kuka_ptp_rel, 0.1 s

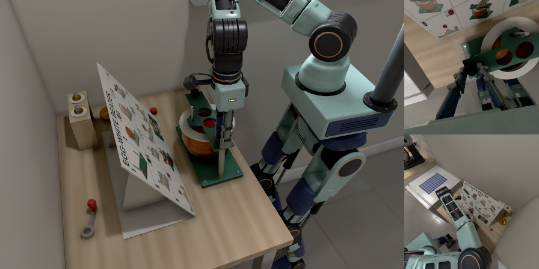R joints 44 65 96 125 -66 80 -101, 377 137 170, 0 0 -100, 2 -100 0, 30. Torso joints 423. Base. Camera 574 720 758, -17 -70 -69, -97 24 0

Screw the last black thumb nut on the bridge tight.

GRIP(0.1)
